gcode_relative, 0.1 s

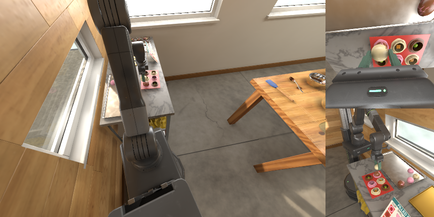R 595 -145 102, 0 0 -100, 97 -23 0, 50. Base. Camera -101 -27 692, 52 -21 -83, -37 -93 0

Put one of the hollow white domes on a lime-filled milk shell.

G91 G1 X-3.8 Y-19.3 Z-1.1 A0.0 B0.0 C0.0 S47.2
